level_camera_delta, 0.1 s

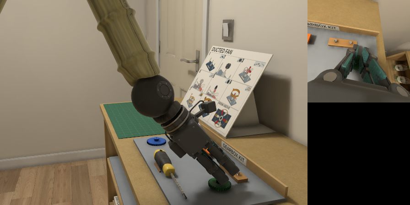R 151 311 601, 67 74 6, 8 0 -100, 14. Base. Camera 360, 0 25 97, 100 1 0

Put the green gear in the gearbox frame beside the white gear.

R499486500500500500495 B500500500
